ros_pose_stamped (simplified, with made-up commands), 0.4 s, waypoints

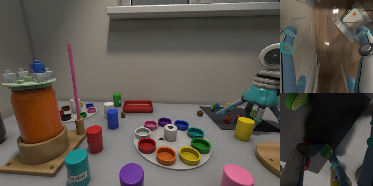R 187 -582 19, 10 4 -99, -41 91 -1, 12, tips 0 -13 122, 92 0 112, 0 12 122, -91 0 113. L 388 266 340, 0 0 -100, 0 -100 0, 126, tips 0 73 123, 73 0 123, 0 -73 123, -73 0 123. Base. Head -42 16. Camera 146 -62 233, 71 -64 -28, -67 -74 0
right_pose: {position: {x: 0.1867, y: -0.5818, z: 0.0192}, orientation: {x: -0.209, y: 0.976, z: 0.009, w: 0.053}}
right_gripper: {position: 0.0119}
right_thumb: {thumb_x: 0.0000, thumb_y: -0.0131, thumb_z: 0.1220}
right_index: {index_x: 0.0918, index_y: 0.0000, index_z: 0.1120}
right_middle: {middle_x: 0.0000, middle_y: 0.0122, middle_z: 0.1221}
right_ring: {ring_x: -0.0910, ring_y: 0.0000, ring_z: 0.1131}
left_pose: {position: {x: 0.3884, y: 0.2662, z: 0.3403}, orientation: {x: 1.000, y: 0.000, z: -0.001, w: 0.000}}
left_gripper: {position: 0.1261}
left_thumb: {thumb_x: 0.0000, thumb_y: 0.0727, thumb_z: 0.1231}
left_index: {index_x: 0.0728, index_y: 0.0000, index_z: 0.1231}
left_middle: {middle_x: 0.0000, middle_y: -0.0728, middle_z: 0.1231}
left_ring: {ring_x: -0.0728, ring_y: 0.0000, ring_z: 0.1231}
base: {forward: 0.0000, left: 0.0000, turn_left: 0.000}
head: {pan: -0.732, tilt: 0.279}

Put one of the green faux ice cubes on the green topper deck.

right_pose: {position: {x: 0.1867, y: -0.5818, z: 0.0312}, orientation: {x: -0.204, y: 0.977, z: 0.014, w: 0.053}}
right_gripper: {position: 0.0000}
right_thumb: {thumb_x: 0.0000, thumb_y: 0.0062, thumb_z: 0.1089}
right_index: {index_x: 0.0839, index_y: 0.0000, index_z: 0.1175}
right_middle: {middle_x: 0.0000, middle_y: -0.0152, middle_z: 0.1018}
right_ring: {ring_x: -0.0848, ring_y: 0.0000, ring_z: 0.1176}
left_pose: {position: {x: 0.3887, y: 0.2662, z: 0.3402}, orientation: {x: 1.000, y: 0.000, z: -0.001, w: 0.000}}
base: {forward: 0.0001, left: 0.0000, turn_left: -0.001}
